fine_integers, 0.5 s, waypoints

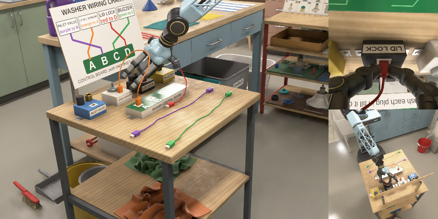R 1011 -87 69, 57 3 -82, 6 100 8, 11, tips 0 -17 174, 30 105 172, 0 18 177, -30 96 176. Base. Camera 40 1140 619, 53 -74 -41, -82 -57 -5
101055,-8687,6851,1045,25308,783,1113,0,-1679,17426,3034,10535,17201,0,1764,17738,-3034,9602,17598,0,0,0

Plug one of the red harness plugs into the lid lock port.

101055,-8687,6651,1056,25211,827,3192,0,-2862,17652,3034,11993,16133,0,2619,17834,-3034,12428,15721,-4,0,-1
